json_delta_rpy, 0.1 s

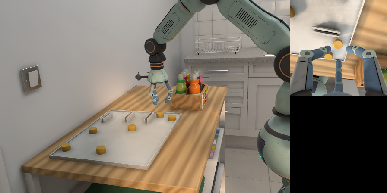R 518 -177 90, 0 -1 -100, -33 -95 1, 46, tips 0 -31 146, 27 15 146, -27 15 146. Base. Camera 127 1021 478, 34 -90 -28, -94 -34 -8

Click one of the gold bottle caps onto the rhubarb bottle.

{"arm": {"position": {"x": 0.0, "y": -0.1, "z": -7.5}}}
